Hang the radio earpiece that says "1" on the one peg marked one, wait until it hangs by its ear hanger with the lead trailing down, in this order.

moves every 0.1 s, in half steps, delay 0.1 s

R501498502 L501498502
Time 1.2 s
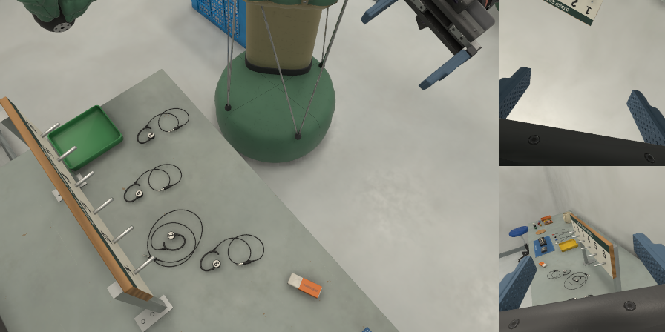C566 R411595373533507406406497467110e364705467 L552603338422507438562524425110e697666398

L492504498502500496500
L477512492503502491500
L459522482506502484500
L443534474508502477500
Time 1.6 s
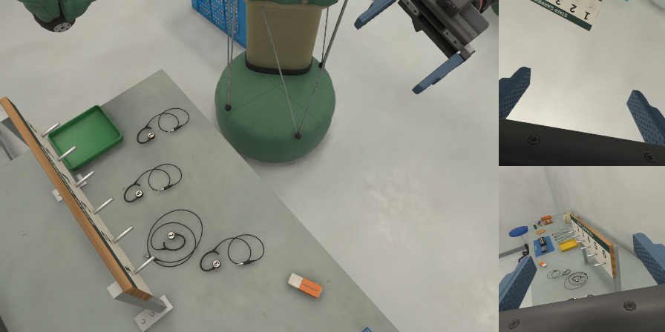C566 R411595373533507406406497467110e364705467 L548605336422512438563522425110e695666396

L431542467511504473500
R501496504 L426546466511504473500e423498417
L423550466511504473500e414502418
L419554464511504473491
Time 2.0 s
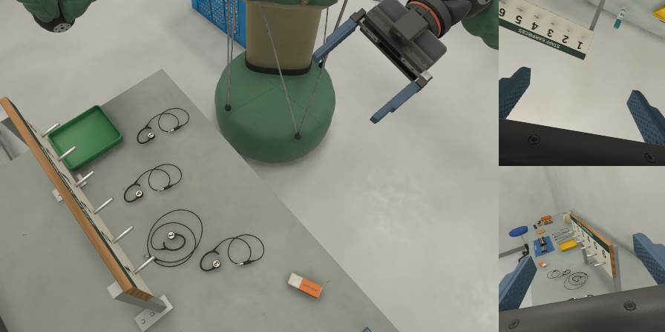C566 R411595373533507406406497467110e364705467 L534615329425530442564516425110e682664380

R504496502 L422552464510502476500
R504496502 L424552465508502477481
L427554465508502477500
L426556466508502480489
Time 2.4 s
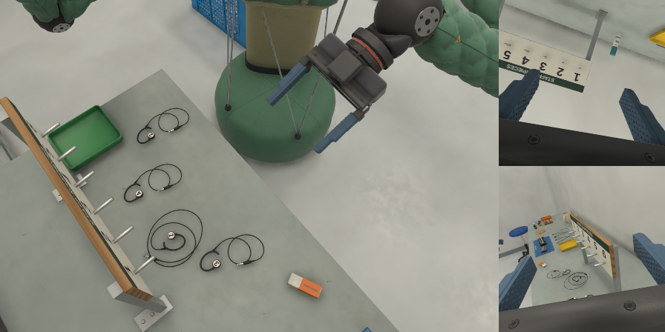C566 R411595373533507406406497467110e363705467 L516627320430548446565509424091e665664365

L427558468507502483500
L426558466507504483488e417510460
L430558466507502483500e417510465
L431560467506502484491e421510470
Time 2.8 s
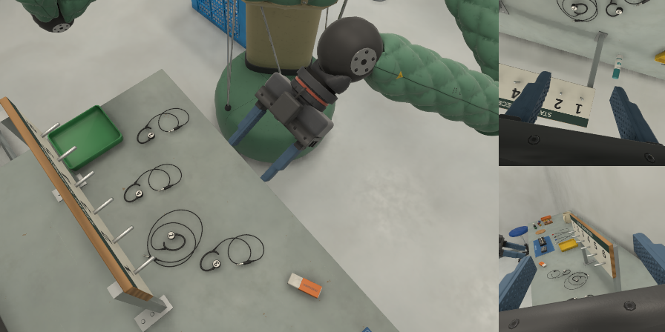C566 R411595373533507406406497467110e363705467 L500639313436560451564505423068e648664355

L431562467504502485500
L431564467504502488493
L434566468505500489500
L437570468503500491500
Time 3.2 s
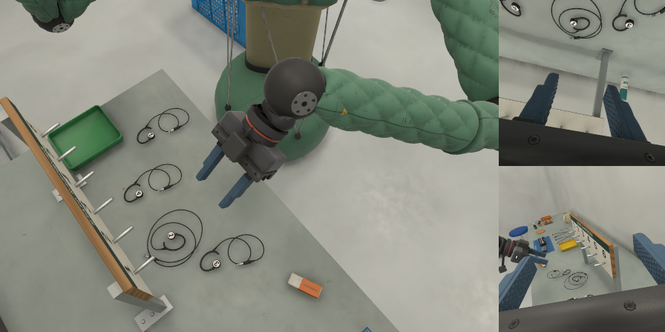C566 R411595373533507406406497467110e363705467 L487652306442567454563502423052e633665349

L440570469503500493500
L442574469
L447572473e446540503
L460566477e456538506
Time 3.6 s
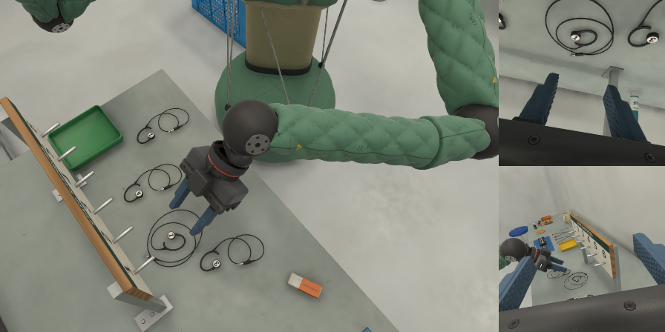C566 R411595373533507406406497467110e363705467 L472670298446571456563500423052e620669347

L469558483e466532507
L478546486e475526505
L487534492e481520504
L494522495e485514503
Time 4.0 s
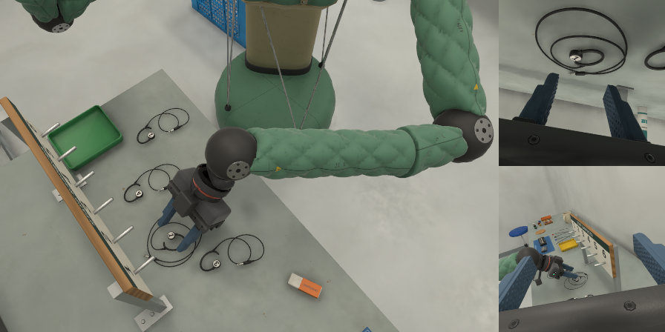C566 R411595373533507406406497467110e363705467 L465682294446571456563500423052e614675348

L498510497e490508502
L500502500e491504501
Le493502500
hold
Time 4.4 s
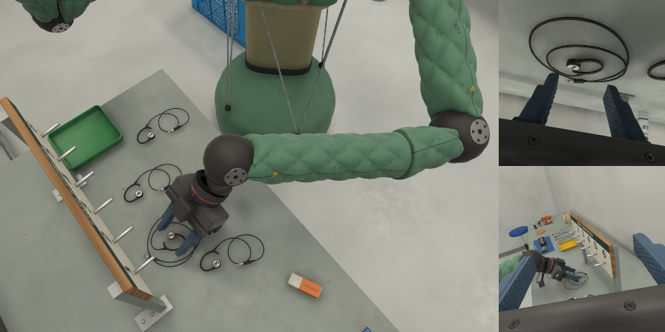C566 R411595373533507406406497467110e363705467 L465684293445571456563500423052e613677348

hold
hold
hold
L505492504
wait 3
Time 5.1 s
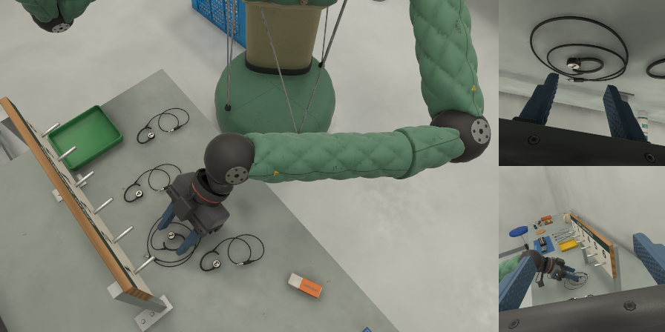C566 R411595373533507406406497467110e363705467 L465684294445571456563500423052e613677348

L501498502499502498500
L501502502
L499504503
L499508503
L501508502500502500500
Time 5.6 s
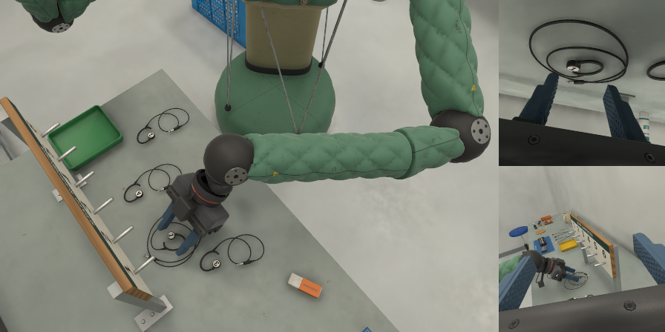C566 R411595373533507406406497467110e363705467 L465685294446571456563500422052e613677348

L501506502
L501506502
L501506502
L501506502
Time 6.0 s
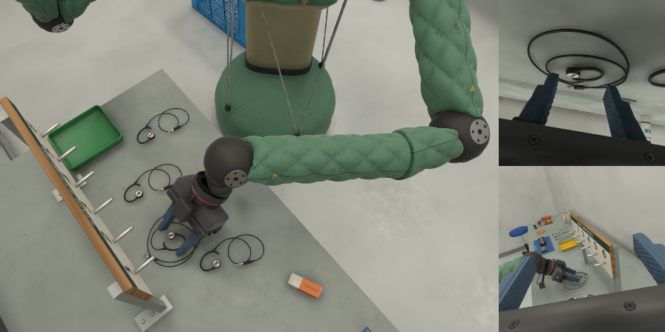C566 R411595373533507406406497467110e363705467 L464687294445571456562500422052e613678349

L501506502
L501506502
L503506501
L503506501
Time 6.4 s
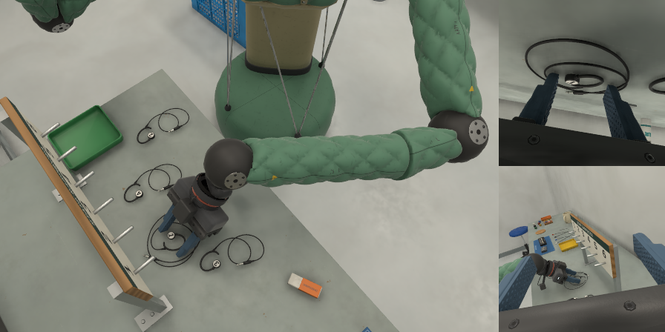C566 R411595373533507406406497467110e363705467 L464689294445571456562500422052e613678349

L501496502
hold
hold
hold
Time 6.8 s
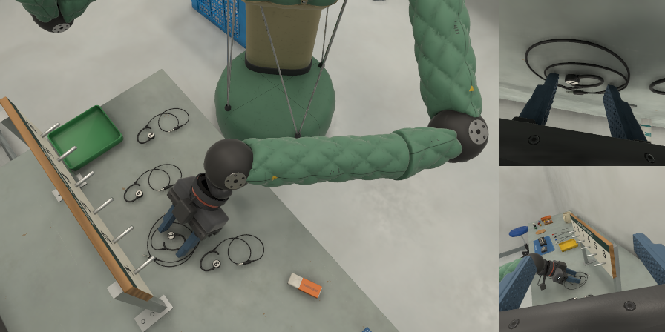C566 R411595373533507406406497467110e363705467 L464689294445571456562500422052e613678349

hold
hold
L503498501500500500482
hold
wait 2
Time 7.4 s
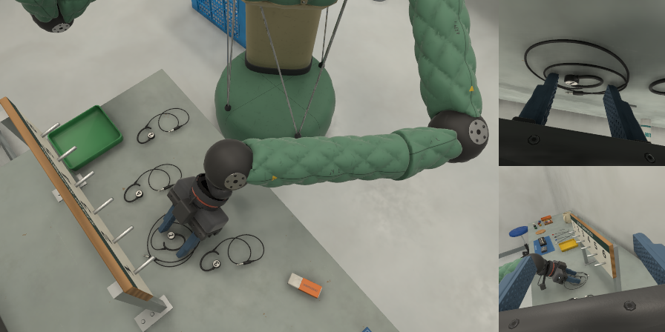C566 R411595373533507406406497467110e363705467 L464689293445571456562500422044e613678349

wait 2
L502494503500500500492
L502488503
L501478502501498502500
L503464501509490506500
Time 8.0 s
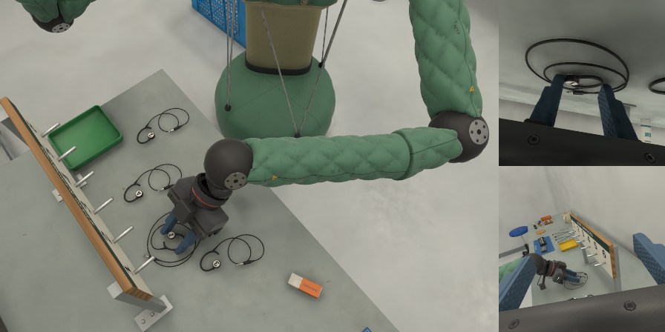C566 R411595373533507406406497467110e363705467 L464688294445572457562500422039e613678349

L504454499517482510500
L507448500522478511500
L506450501522478511504
L504466499512486506500
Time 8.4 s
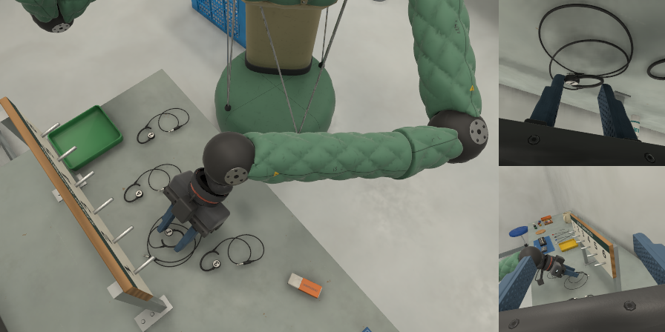C566 R411595373533507406406497467110e363705467 L465680293446573458570512430039e611677348

L503488501504494502500
hold
hold
hold
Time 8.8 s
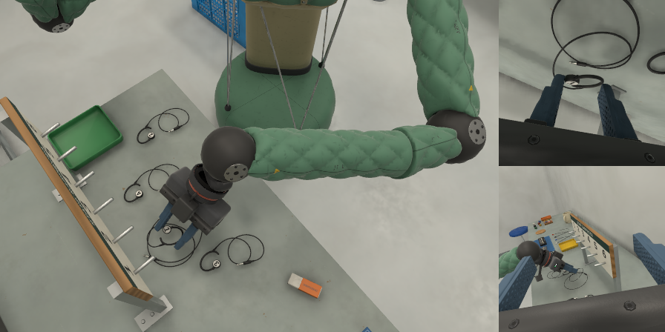C566 R411595373533507406406497467110e363705467 L465677293446574459574518435039e610676348

hold
L504490502505494504500
L505482504513486508500
L508476504520480511500
L509474503524476513500
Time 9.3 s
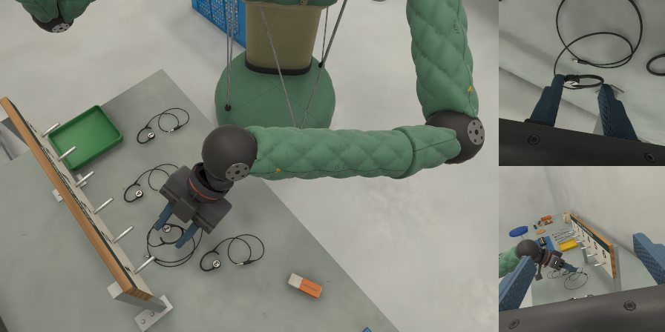C566 R411595373533507406406497467110e363705467 L466675293446574460577525441039e610676348

L509472503525476515500
L508472504525474515500e480520506
L509472503524474513500
L509474503524474513500
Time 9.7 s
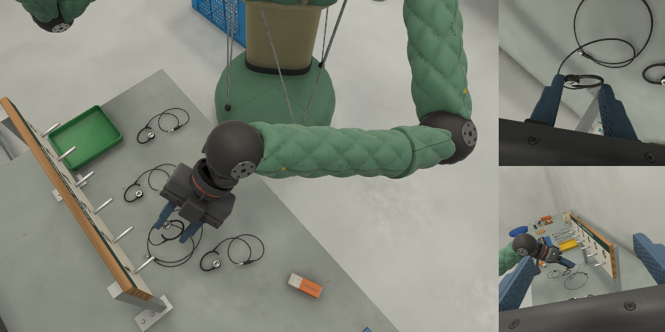C566 R411595373533507406406497467110e363705467 L467669294445575464583542462039e607679348

L511474502525474515500
L512474504525474515500
L514474503525474515500
L511476502525474515500
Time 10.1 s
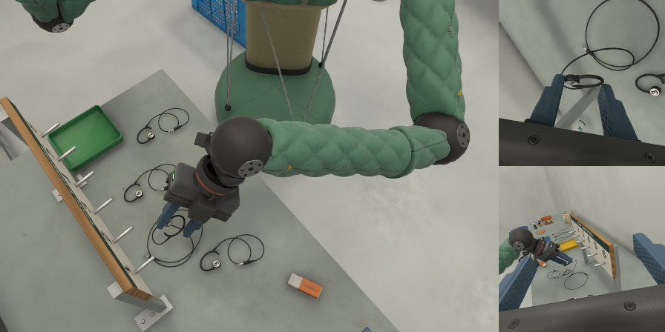C566 R411595373533507406406497467110e363705467 L469665294444576466583553484039e605681349

L511476502525474515500
L510474500524476513500
L512476499524476513500
L513476501525474515500
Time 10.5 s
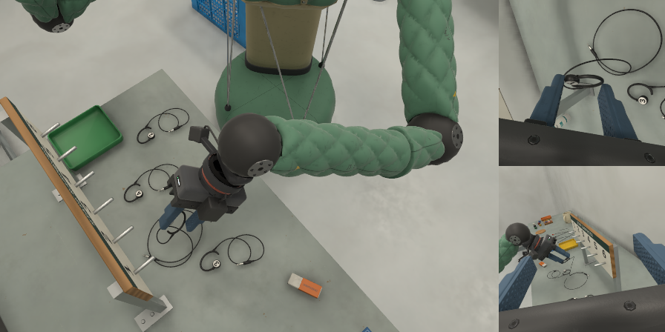C566 R411595373533507406406497467110e363705467 L471661294443576469578562509039e603684350

L513478501525474515500
L512478499525474515500
L512476499525474515500
L512478499524474513500e476518507
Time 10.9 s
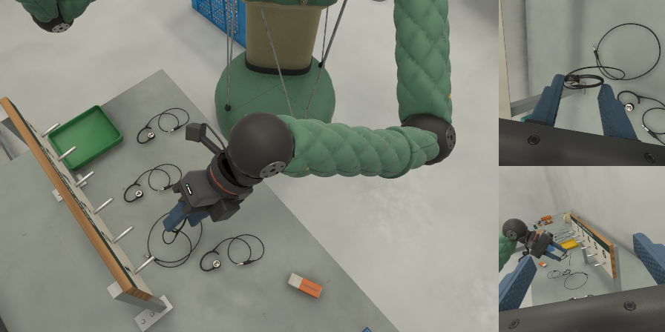C566 R411595373533507406406497467110e363705467 L474656294440575472565566538039e601687352

L510478498524474513500e474518508
L510480498525474515500e479516508
L510478498525474515500
L512480496525474515500
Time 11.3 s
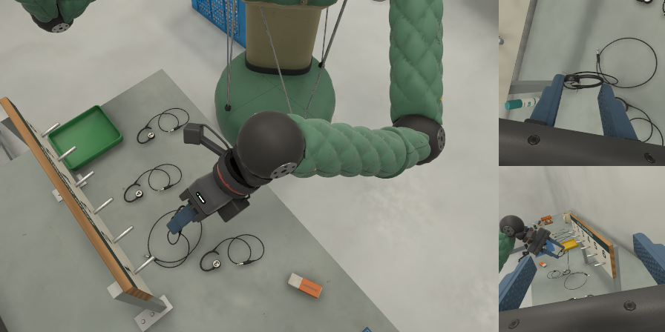C566 R411595373533507406406497467110e363705467 L476652293437573474549563561039e597690353

L510480498525474515500
L509482496525474515500
L508482497525474515500
L507482495524474513500
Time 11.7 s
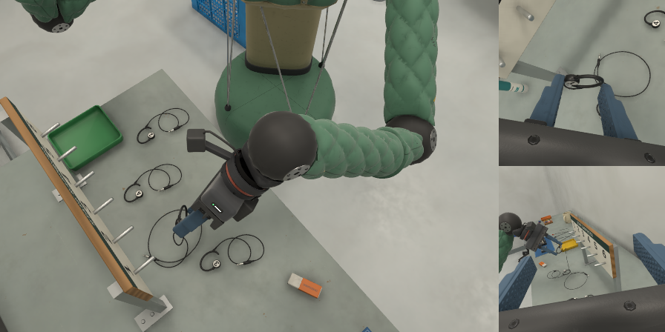C566 R411595373533507406406497467110e363705467 L477649292434571475529554579039e594692354

L508482494524474513500
L508482494525474515500
L507484495525474515500
L505484494525474515500
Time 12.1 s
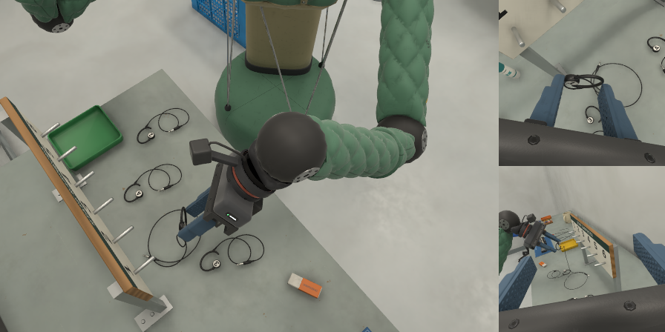C566 R411595373533507406406497467110e363705467 L478646290432569475508541591039e590695356

L505486494523474516500
L504486495523474516500e467516513
L503486493525474515500e464512511
L503486493524476513500e467508508
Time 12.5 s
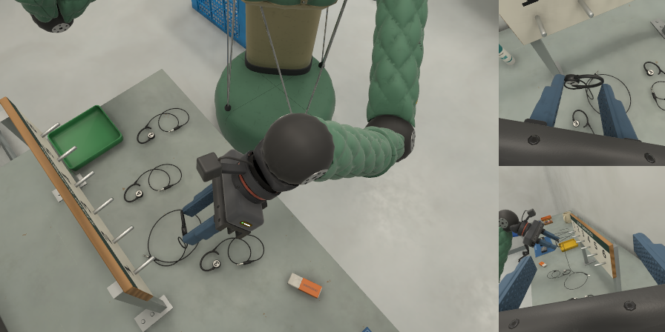C566 R411595373533507406406497467110e363705467 L479643289429566474486524596039e585698358

L502488492524476513500
L502488492525474515500
L500488490525474515500
L497488492525474515500
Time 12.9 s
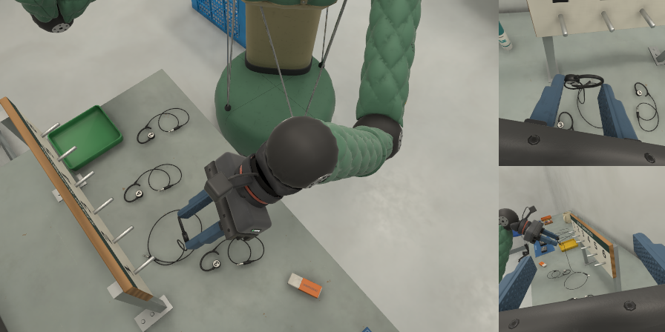C566 R411595373533507406406497467110e363705467 L479641286428563473467503594039e579700360

L497490492525474515500
L496492491525474515500
L495492489524474513500
L495492489524474513500
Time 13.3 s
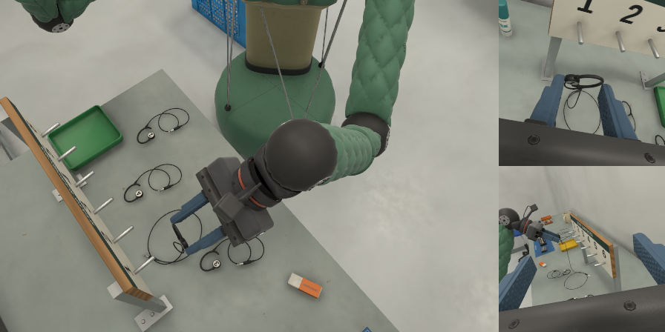C566 R411595373533507406406497467110e363705467 L478640285427561470453485587039e572702362

L493492490525474515500
L492494488525474515500
L490494492521476512500
L493494493517480510500
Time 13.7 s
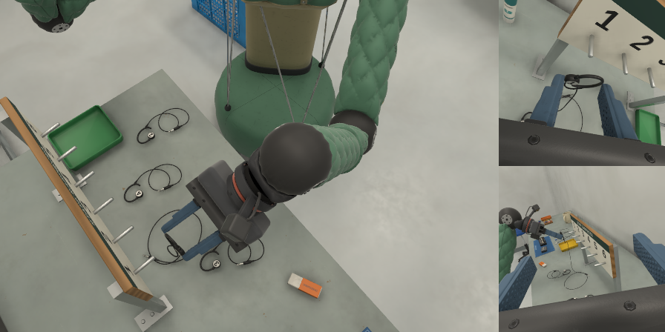C566 R411595373533507406406497467110e363705467 L476639281427559467439463570039e565702364

L497494495513486508500
L498496497509490506500
hold
hold
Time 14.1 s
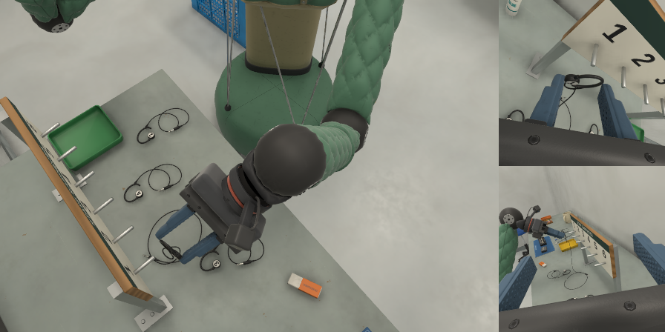C566 R411595373533507406406497467110e363705467 L474639280427559465435454560039e561703365

hold
L496498498
L490500492
L485500489
L482500488
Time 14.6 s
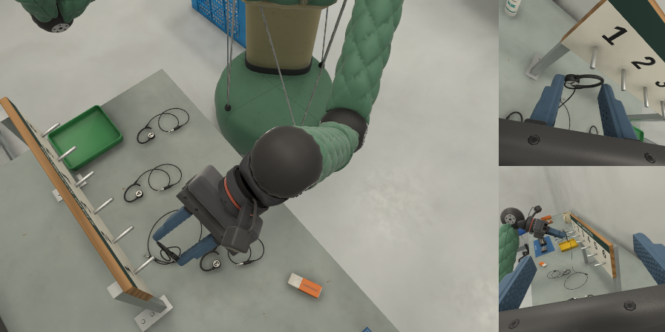C566 R411595373533507406406497467110e363705467 L473639279427559465435454560039e560703365

L477502484
L474504479
L477506482
L485508489
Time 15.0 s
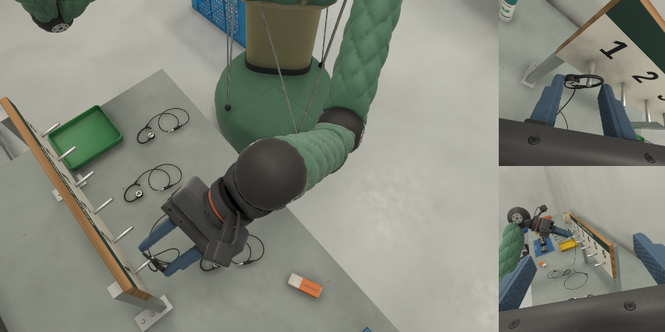C566 R411595373533507406406497467110e363705467 L468640275427559465435454560039e557700364

L494506495
L497504499
L500502500
L501500502
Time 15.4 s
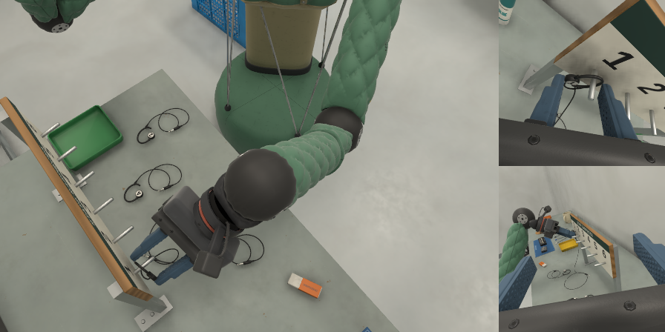C566 R411595373533507406406497467110e363705467 L465643273427559465435454560039e556700365

hold
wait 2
L502496503500500500515
L501496502500500500514
hold
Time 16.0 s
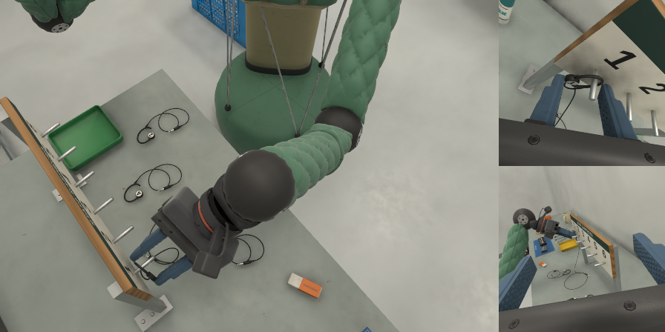C566 R411595373533507406406497467110e363705467 L465643273427559465435454560039e556700365

hold
L504496502
hold
L506496505
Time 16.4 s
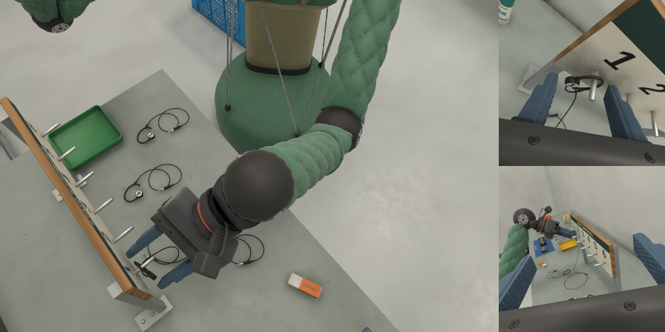C566 R411595373533507406406497467110e363705467 L465643273427559465435454560053e556700365

L511494509
L522488514500500500503
L535480522e505508504
L547474533501500502511
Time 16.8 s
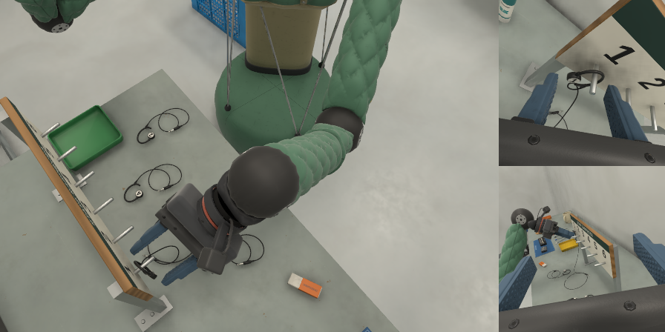C566 R411595373533507406406497467110e363705467 L467643274427559465435454560053e557701365

L558468542
L562466544500500500512
L557468541
L548474535500500500506
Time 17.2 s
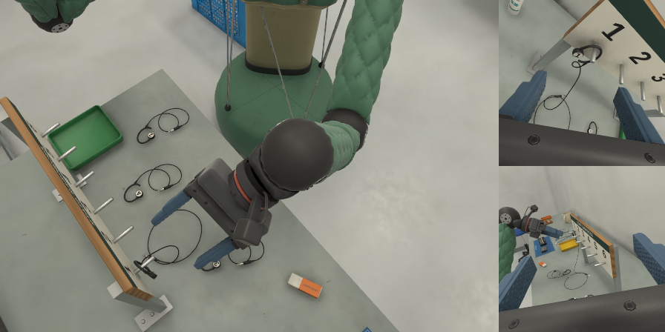C566 R411595373533507406406497467110e363705467 L478637282427558465435454560079e561704366

L534482525
L522490514
L510492508
hold
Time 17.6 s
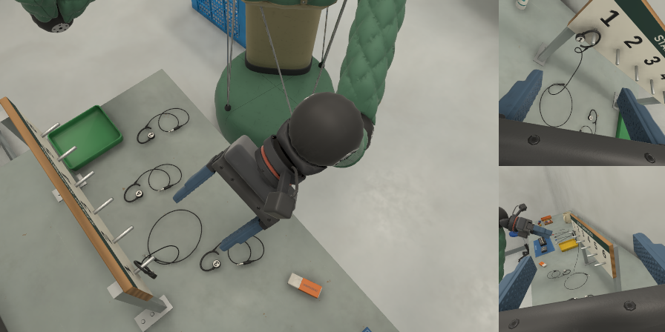C566 R411595373533507406406497467110e363705467 L485633288427558465435454560085e565705366

L502496503
hold
hold
hold
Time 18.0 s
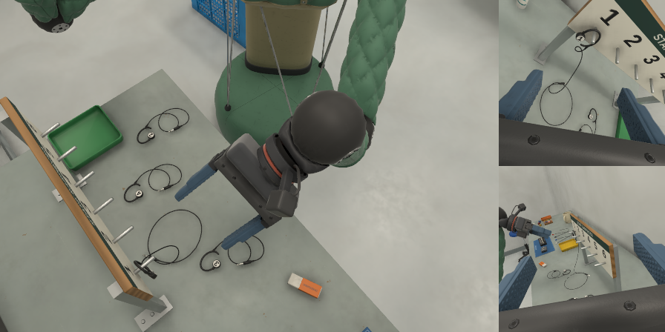C566 R411595373533507406406497467110e363705467 L486633288427558465435454560085e565705366

hold
hold
hold
hold
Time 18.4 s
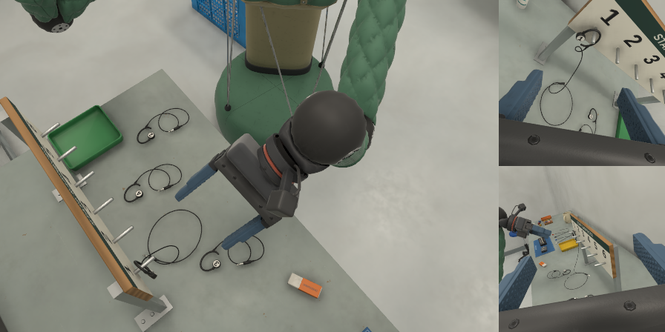C566 R411595373533507406406497467110e363705467 L486633288427558465435454560085e565705366

hold
hold
hold
hold
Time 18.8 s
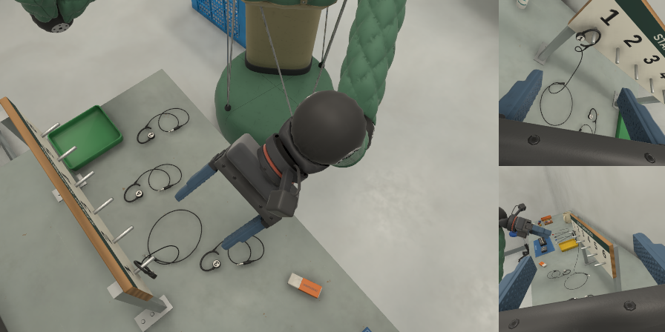C566 R411595373533507406406497467110e363705467 L486633288427558465435454560085e565705366

hold
hold
hold
hold
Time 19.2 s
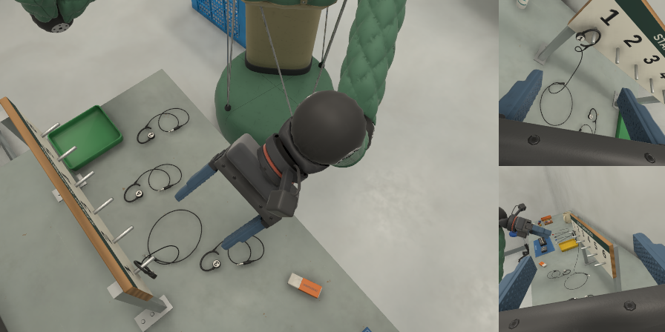C566 R411595373533507406406497467110e363705467 L486633288427558465435454560085e565705366

hold
hold
hold
hold
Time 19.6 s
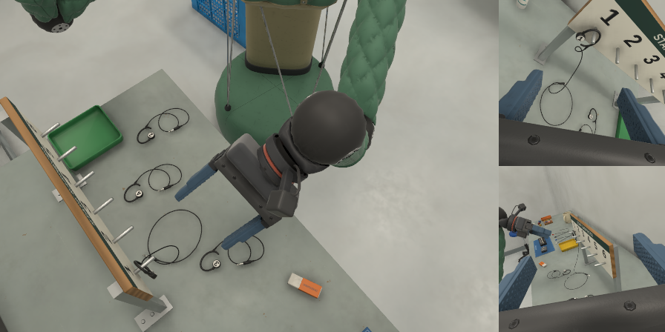C566 R411595373533507406406497467110e363705467 L486633288427558465435454560085e565705366

hold
hold
hold
hold
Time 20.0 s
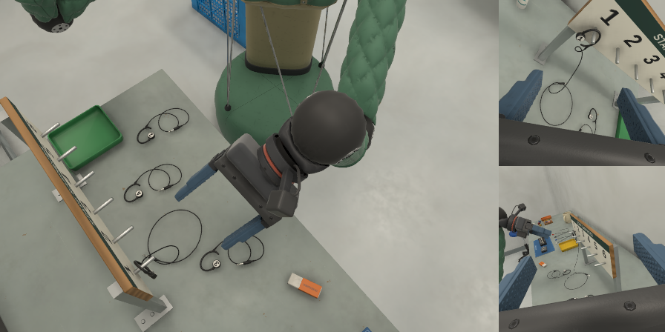C566 R411595373533507406406497467110e363705467 L486633288427558465435454560085e565705366

hold
hold
hold
hold
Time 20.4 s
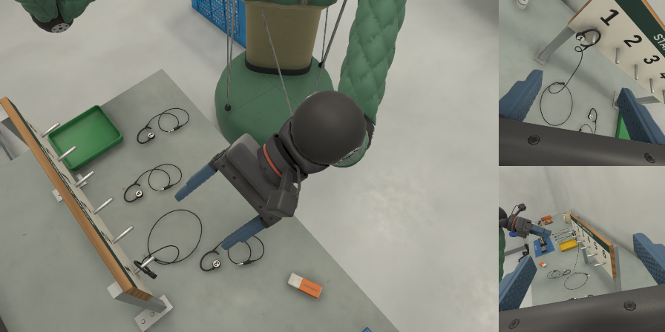C566 R411595373533507406406497467110e363705467 L486633288427558465435454560085e565705366

hold
hold
hold
hold
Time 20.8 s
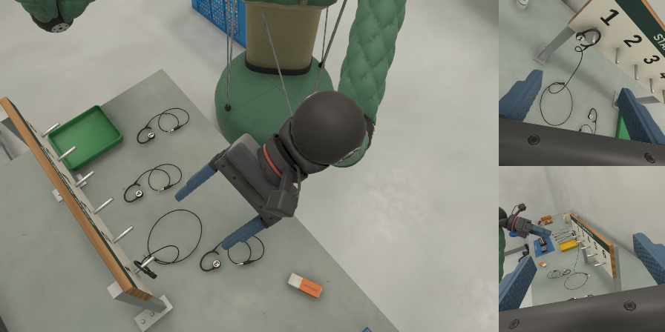C566 R411595373533507406406497467110e363705467 L486633288427558465435454560085e565705366

done
